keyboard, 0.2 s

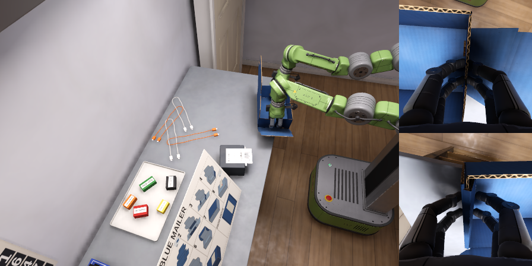R 323 1005 1034, -23 97 2, -12 -1 -99, 20, tips 19 -10 146, 18 25 145, -18 22 145, -18 -11 147. L 285 1004 805, 4 100 0, -9 0 -100, 0, tips 17 6 145, 18 -6 145, -18 -6 145, -18 6 145. Base. Camera 1036, -7 79 61, 100 9 0

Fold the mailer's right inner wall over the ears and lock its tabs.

R> d4 f1 s1 k4 x4 index 0 -4 0
